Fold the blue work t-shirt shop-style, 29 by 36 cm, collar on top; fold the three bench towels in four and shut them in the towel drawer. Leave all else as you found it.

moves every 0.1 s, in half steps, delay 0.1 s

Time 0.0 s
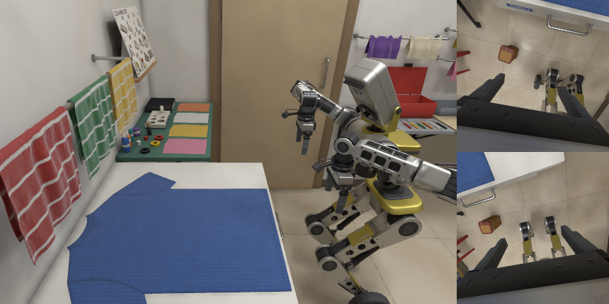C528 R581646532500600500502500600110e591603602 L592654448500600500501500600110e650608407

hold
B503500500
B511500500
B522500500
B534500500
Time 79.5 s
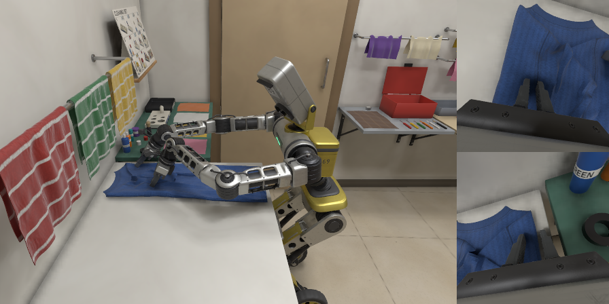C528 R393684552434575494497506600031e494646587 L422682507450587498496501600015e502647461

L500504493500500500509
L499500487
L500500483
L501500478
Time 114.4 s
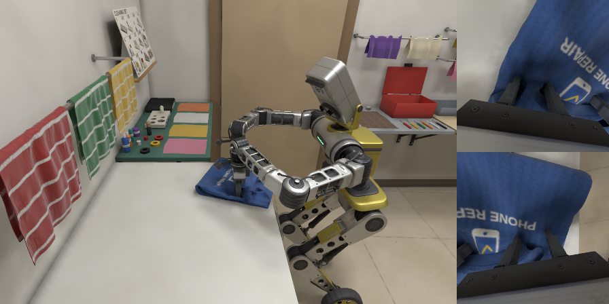C528 R512684541499600500496500600048e542641606 L513684499500600500496500600050e555641442

R484510498500496500500 L492508497498496499500
R477510498501494498500 L485506497500494500500
R470510498501492498497 L482506497500492500500
R467508499500490500500 L481506496500490500500
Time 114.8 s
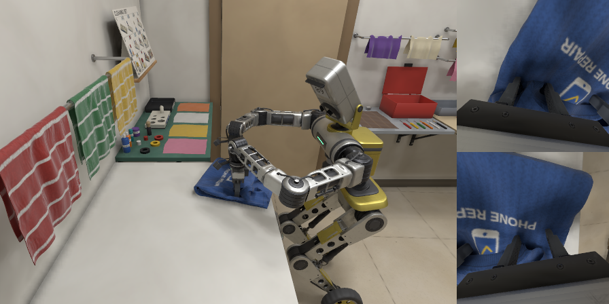C528 R509684540500600500493500600050e541641604 L511684499500600500493500600050e555641442

R467508499500490500500 L481504496498490499500
R466510496500490500500 L481506496498490499500
R466510496500490500500 L482506497500490500500
R466508496499490502500 L482506497499490502500
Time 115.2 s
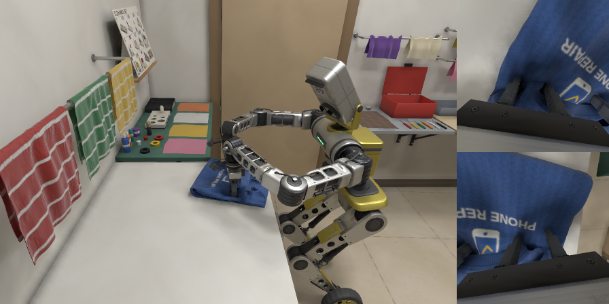C528 R503684540500600500485500599048e541640600 L507684498501600500486500599050e554640444

R466510496499490502503 L482506497499490502500
R466510496500492500500 L482506497500490500500
R466510496500492500500 L481506496500490500500
R466510496500490500497 L480506498498490499500
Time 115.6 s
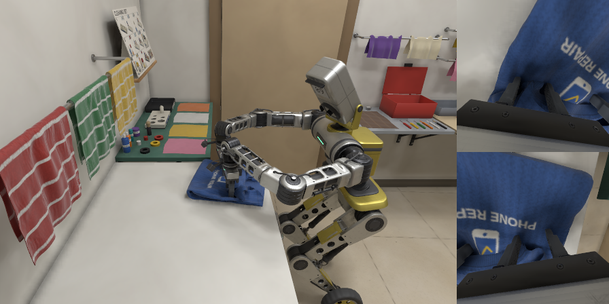C528 R496684539500600500479500598051e540640596 L504684498500600501479500598050e553640446

R468510497500490500500 L480506498498490499500
R468510497502490501500 L481506499500490500500
R466510496502490501500 L482506497499488502500
R466510496500490500500 L481506496499490502500
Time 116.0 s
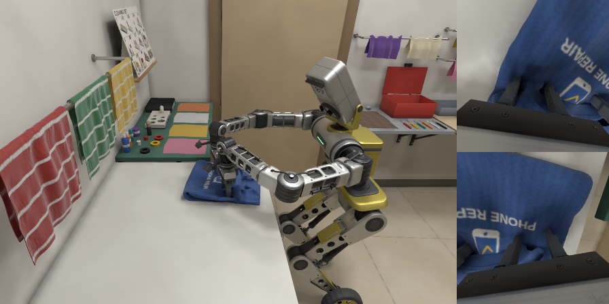C528 R490684538500600500471500596048e540639590 L500684498501600500472500596050e552640448

R469510495499490502500 L480506498500490500500
R473510496499492502500 L484506498500492500500
R480510498500496500503 L488506499500494500500
R487510498500498500500
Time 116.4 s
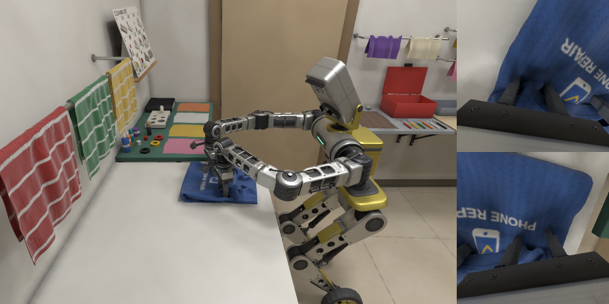C528 R484684537500600499465500594050e540637581 L497684497500600500466500594050e551640450

R493510500
hold
hold
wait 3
R497496500 L497492500
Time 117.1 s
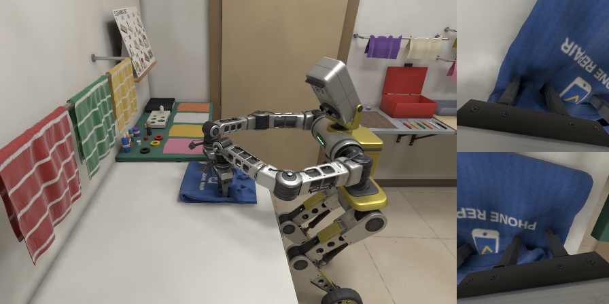C528 R483684537500600499465500594050e540637581 L497684497500600500465500594050e551640450

R497482500 L496478499
R497464500500500500497 L497462498
R498452499500498500500 L500452497e500472503
R500458500500494500500e503470492 L500460497500508500500e500472503
